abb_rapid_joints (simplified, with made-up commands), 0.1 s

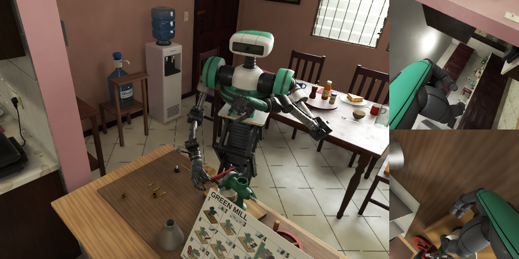R joints 16 12 -23 91 39 -51 126, 556 -8 93, 49 87 -7, 26 -22 -94, 46, tips 15 16 124, 23 77 126, 6 77 126, -10 40 66, -22 39 60. L joints 53 48 -28 111 91 -40 -40, 540 88 483, 67 -47 -57, -8 72 -69, 13, tips 15 -27 124, 15 -66 126, 7 -43 74, -10 -40 66, -22 -39 59. Torso joints 349. Base. Camera 1519 349 1026, -78 -35 -52, -43 90 4
T_ROB_R: MoveAbsJ [15.7,11.8,-23.3,90.6,38.8,-51.2,125.8], v10, fine, tool0;
T_ROB_R: g_MoveTo 45.6;
T_ROB_R: Set_thumb [14.7,16.3,124.3];
T_ROB_R: Set_index [23.4,76.9,125.5];
T_ROB_R: Set_middle [6.0,77.1,125.5];
T_ROB_R: Set_ring [-9.9,40.0,66.0];
T_ROB_R: Set_little [-21.6,39.1,59.6];
T_ROB_L: MoveAbsJ [53.2,47.9,-27.9,110.9,90.6,-40.0,-40.0], v10, fine, tool0;
T_ROB_L: g_MoveTo 12.7;
T_ROB_L: Set_thumb [15.0,-27.2,124.5];
T_ROB_L: Set_index [15.1,-66.3,125.7];
T_ROB_L: Set_middle [6.5,-43.4,73.8];
T_ROB_L: Set_ring [-10.3,-40.0,65.9];
T_ROB_L: Set_little [-21.5,-39.2,59.4];
Set_torso [348.7];
Set_base [0.0,0.0,0.0];

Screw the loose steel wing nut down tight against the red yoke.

T_ROB_R: MoveAbsJ [17.5,12.7,-26.3,89.6,38.0,-49.7,129.3], v150, fine, tool0;
T_ROB_R: g_MoveTo 46.1;
T_ROB_R: Set_thumb [14.8,15.6,124.2];
T_ROB_R: Set_index [23.6,76.6,125.7];
T_ROB_R: Set_ring [-9.9,40.0,66.2];
T_ROB_R: Set_little [-21.0,39.1,59.1];
T_ROB_L: MoveAbsJ [53.1,47.9,-27.9,111.0,90.5,-39.9,-40.0], v10, fine, tool0;
T_ROB_L: g_MoveTo 12.6;
T_ROB_L: Set_thumb [14.6,-27.2,124.5];
T_ROB_L: Set_index [14.8,-66.6,125.6];
T_ROB_L: Set_middle [6.5,-43.5,74.0];
T_ROB_L: Set_ring [-10.0,-40.2,65.7];
T_ROB_L: Set_little [-21.4,-39.4,59.4];
Set_base [-0.1,-0.1,0.0];
